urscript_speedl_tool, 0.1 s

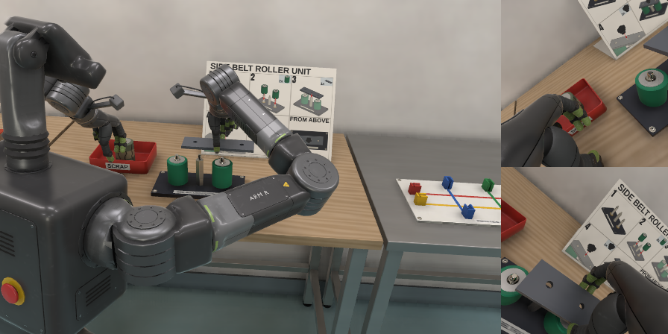R -61 497 1004, 1 100 1, 3 -1 100, 51, tips 15 14 125, 24 80 126, 6 80 126, -10 43 56, -22 42 51. L -332 530 980, 12 99 -3, -15 -1 -99, 37, tips 15 -22 124, 24 -74 125, 6 -74 125, -10 -40 66, -21 -39 59. Base. Camera 643, 2 49 87, 100 -5 0

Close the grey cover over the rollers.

speedl(in_tool([0.117, -0.001, 0.055, 0.00, 0.00, 0.00]), a=5) # right
rq_move(158) # right
set_thumb([0.000, 0.000, 0.000]) # right
set_index([0.000, 0.000, 0.000]) # right
set_middle([0.000, 0.000, 0.000]) # right
set_ring([0.000, 0.000, 0.000]) # right
set_little([0.000, 0.000, 0.000]) # right
speedl(in_tool([-0.082, 0.021, 0.093, 0.05, -0.26, -0.13]), a=5) # left
rq_move(145) # left
set_thumb([0.000, 0.000, 0.000]) # left
set_index([0.000, 0.000, 0.000]) # left
set_middle([0.000, 0.000, 0.000]) # left
set_ring([0.000, 0.000, 0.000]) # left
set_little([0.000, 0.000, 0.000]) # left
set_base([0.000, 0.000, 0.00])
